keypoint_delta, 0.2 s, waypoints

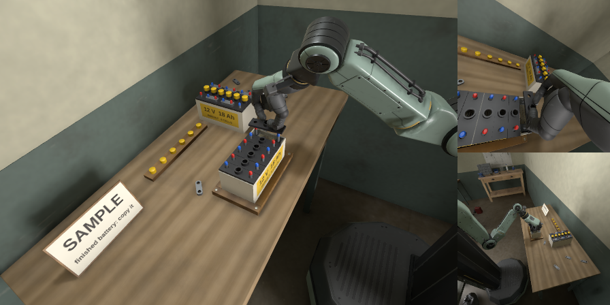R 63 412 521, -3 100 -2, -46 1 89, 5, tips 22 38 129, 24 70 131, 8 54 76, -13 51 68. Base. Camera 539, -6 70 71, 100 9 0

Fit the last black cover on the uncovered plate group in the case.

R504502501491500500496500492t501506497i501495497m500500500r500500500 B500500500
